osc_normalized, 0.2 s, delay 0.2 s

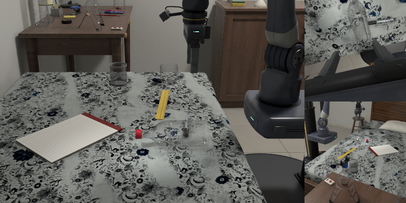R 421 238 289, 0 0 -100, 0 -100 0, 81. Camera 548 1234 591, -1 -92 -39, -100 1 0

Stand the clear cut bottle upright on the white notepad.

[0.200, -0.030, -0.205, 0.001, -0.008, 0.009, -0.19]
